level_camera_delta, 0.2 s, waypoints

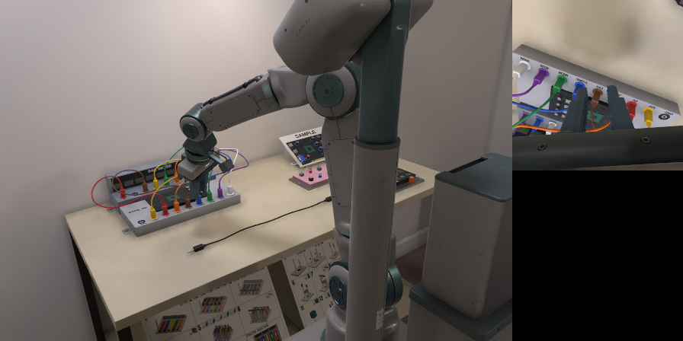R -171 464 983, -14 93 35, -55 22 -81, 22. Base. Camera 570, -2 39 92, 100 5 0

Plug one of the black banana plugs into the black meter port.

R570500520493480471500 B500500500
